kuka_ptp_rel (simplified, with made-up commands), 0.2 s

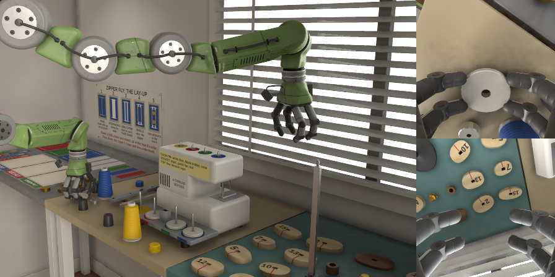R joints 32 63 19 21 142 120 38, 643 -528 332, 10 0 -99, 34 94 4, 54, tips 18 -35 135, 18 35 134, -18 35 135, -18 -35 135. L joints 10 -12 34 65 147 105 -13, 443 260 5, 0 0 -100, 87 49 0, 42, tips 19 30 131, 18 -28 130, -18 -28 131, -18 29 131. Torso joints 831. Base. Camera -379 -1277 606, 67 71 -22, 73 -69 1

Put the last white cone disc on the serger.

L: PTP_REL {A1 -0.25, A2 -1.70, A3 2.30, A4 1.83, A5 -1.63, A6 3.36, A7 -1.37}
L: GRIP(26.7)
